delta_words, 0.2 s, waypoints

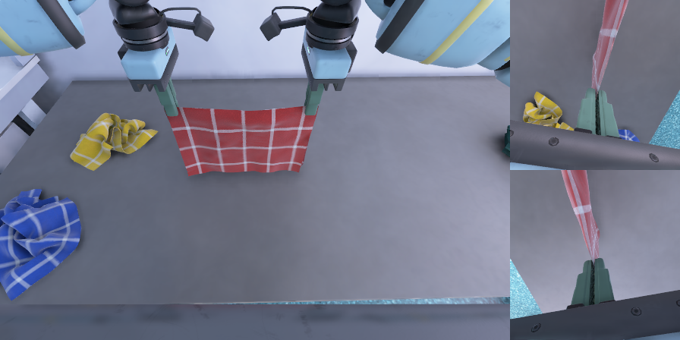R 106 280 348, 0 100 0, -2 0 100, 2. L -159 282 348, 0 100 -1, 1 -1 -100, 2. Base. Head 0 54. Camera 1262, 0 81 58, 100 0 0

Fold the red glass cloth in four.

R close 1 L close 1 B500497496
